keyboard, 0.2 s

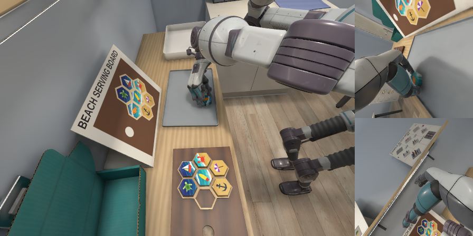R 103 82 706, -75 -3 -66, -65 -11 75, 119, tips 21 -14 152, 30 130 154, 6 130 155. L 67 542 530, 37 89 -26, 57 0 82, 27, tips 22 -25 153, 22 -90 155, 9 -55 87. Camera 571, -9 78 62, 99 11 0

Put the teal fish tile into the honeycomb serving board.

L> r20 s5 e2 x15 middle 0 0 -2
